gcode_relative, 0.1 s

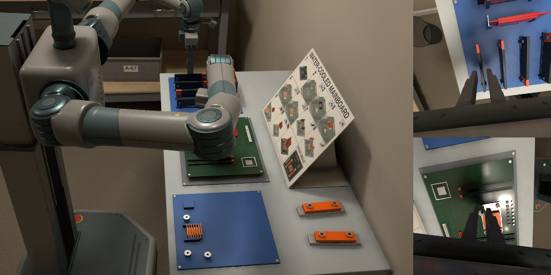R 499 -35 933, 0 0 -100, -98 20 0, 17. L 403 425 923, 0 0 -100, 11 -99 0, 23. Base. Camera 444 -1229 1863, 2 79 -61, 100 0 4

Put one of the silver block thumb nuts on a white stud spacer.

T1 G91 G1 X0.2 Y0.1 Z-2.2 A0.0 B0.0 C0.0 S10.6
